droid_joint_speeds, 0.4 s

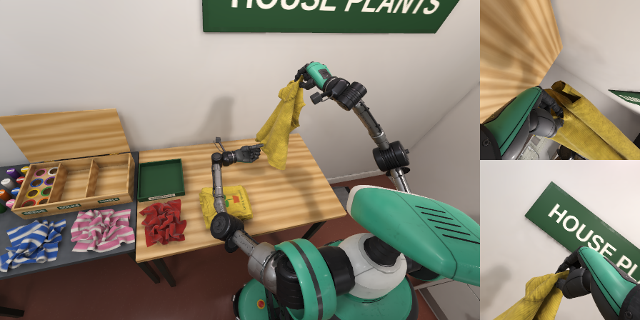R joints 110 14 -54 83 33 -79 46, 617 21 566, 66 12 -74, 73 13 68, 0, tips 12 41 122, 17 54 124, 7 45 63, -10 43 56, -22 41 51. L joints 62 27 -41 50 141 -77 69, 628 96 239, -15 -78 61, -33 62 71, 0, tips 10 -43 122, 18 -48 123, 6 -45 63, -10 -43 56, -22 -42 51. Torso joints 233. Base. Camera -17 449 971, 60 -24 -76, -25 -96 10

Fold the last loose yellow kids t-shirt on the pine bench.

[0.01, 0.00, 0.00, 0.00, 0.00, -0.06, 0.01, 1.00, 0.000, 0.000, 0.000, 0.000, 0.000, 0.000, 0.000, 0.000, 0.000, 0.000, 0.000, 0.000, 0.000, 0.000, 0.000, -0.07, 0.17, 0.06, 0.25, -0.09, 0.16, -0.10, 1.00, 0.000, 0.000, 0.000, 0.000, 0.000, 0.000, 0.000, 0.000, 0.000, 0.000, 0.000, 0.000, 0.000, 0.000, 0.000, 0.000, 0.000, 0.000, 0.000]
